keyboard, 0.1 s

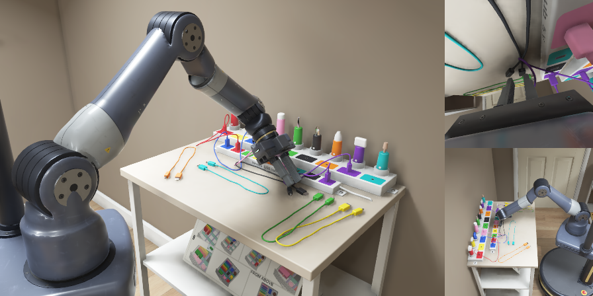R 183 447 891, 49 69 -53, 74 0 68, 22. Base. Camera 481, 0 37 93, 100 0 0

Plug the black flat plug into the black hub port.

> d4 f3 s1
